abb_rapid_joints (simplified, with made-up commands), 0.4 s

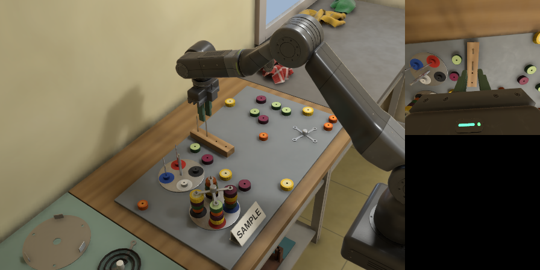R joints -3 58 50 0 73 3, 730 -29 127, 0 0 -100, 0 -100 0, 24. Torso joints 449. Base. Camera -3 862 983, 50 -59 -63, -79 -60 -6
MoveAbsJ [-3.1,57.6,49.6,0.1,72.7,2.9], v10, fine, tool0;
g_MoveTo 24.1;
Set_torso [449.3];
Set_base [0.0,0.0,0.0];

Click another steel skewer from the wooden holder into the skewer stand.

MoveAbsJ [-3.0,59.9,50.6,0.1,69.3,2.8], v100, fine, tool0;
Set_base [-0.1,0.0,0.0];
